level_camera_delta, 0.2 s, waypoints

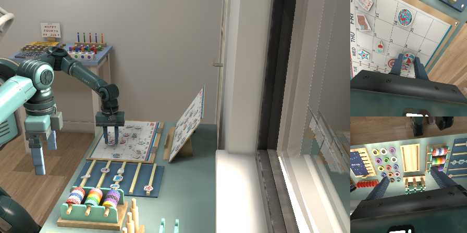R -303 499 870, 0 100 0, -5 0 100, 110. L -247 778 1497, 0 100 0, -100 0 -4, 30. Base. Camera 795, 1 41 91, 100 -2 0

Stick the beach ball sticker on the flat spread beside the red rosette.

L500510501500500500496 B500500500
